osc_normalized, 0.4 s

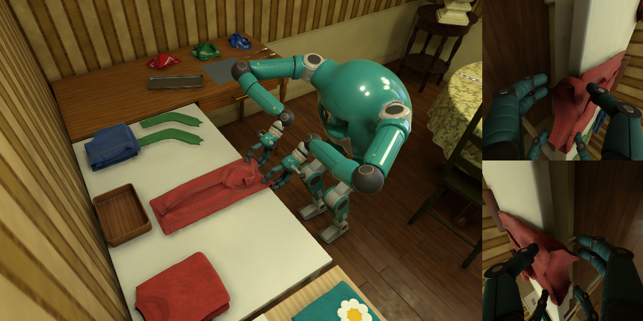R 524 -68 -13, 75 9 -66, -66 0 -75, 60, tips 0 -45 145, 12 32 147, -12 32 147. L 529 71 -13, 76 -8 -65, 65 -1 76, 60, tips 0 46 145, 12 -31 147, -12 -32 147. Base. Camera 1068 726 958, -37 -60 -71, -85 53 -1

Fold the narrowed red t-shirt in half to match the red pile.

[0.013, 0.000, 0.030, 0.000, 0.000, 0.000, 0.17, 0.000, 0.000, 0.000, 0.000, -0.034, 0.000, 0.000, -0.034, 0.000, 0.016, 0.004, 0.028, 0.000, 0.000, 0.000, 0.17, 0.000, 0.000, 0.000, 0.000, 0.042, 0.000, 0.000, 0.034, 0.000, 0.000, 0.000, 0.000]
